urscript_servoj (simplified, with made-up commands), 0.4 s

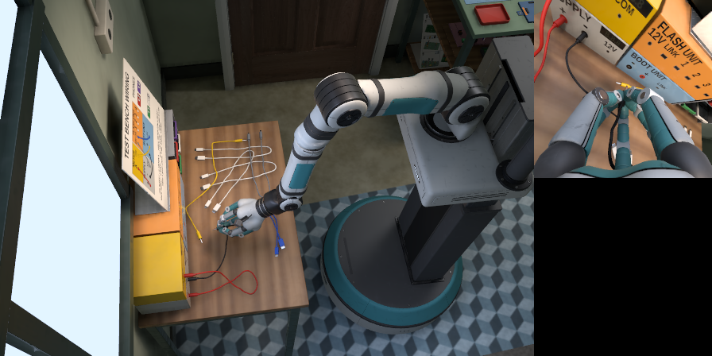R joints -12 65 105 12 -43 106, 697 99 887, 80 3 -60, -16 -95 -25, 7, tips 0 -9 146, 9 -2 146, 6 9 147, -8 12 145, -12 -5 146. Torso joints 849. Base. Camera 628 781 2360, -5 -49 -87, -99 11 0
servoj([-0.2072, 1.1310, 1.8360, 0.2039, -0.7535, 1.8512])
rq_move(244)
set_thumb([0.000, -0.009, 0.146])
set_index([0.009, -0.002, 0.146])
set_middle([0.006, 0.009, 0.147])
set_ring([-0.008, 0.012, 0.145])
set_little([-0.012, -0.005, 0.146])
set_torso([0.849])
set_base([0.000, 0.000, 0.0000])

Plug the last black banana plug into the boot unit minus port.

servoj([-0.1783, 1.2804, 1.5989, 0.1848, -0.6801, 1.8263])
rq_move(255)
set_thumb([0.000, 0.002, 0.140])
set_index([-0.008, 0.003, 0.135])
set_middle([-0.006, -0.007, 0.134])
set_ring([0.001, -0.002, 0.136])
set_little([0.004, 0.001, 0.136])
set_base([0.000, 0.000, -0.0004])
